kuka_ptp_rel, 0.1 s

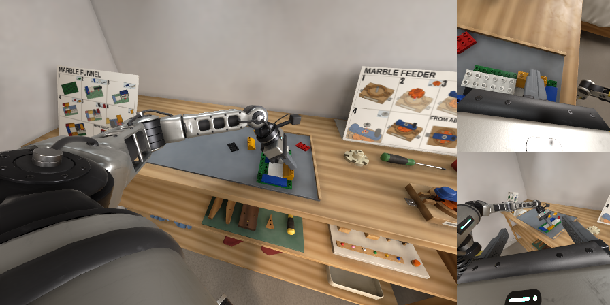R joints 26 41 18 116 -58 85 -32, 369 -213 1134, 18 98 -9, 98 -18 1, 110. L joints 56 51 -61 92 -88 56 -34, 531 173 854, 31 -59 -75, -89 -46 0, 0. Torso joints 356. Base. Head 43 40. Camera 101 56 1239, 56 52 -64, 68 -74 0

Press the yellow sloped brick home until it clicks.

R: PTP_REL {A1 0.06, A2 0.00, A3 -0.07, A4 -0.12, A5 -0.01, A6 0.02, A7 -0.05}
L: PTP_REL {A1 0.05, A2 -0.30, A3 -0.24, A4 -0.44, A5 -0.08, A6 0.45, A7 -0.20}
L: GRIP(0.4)
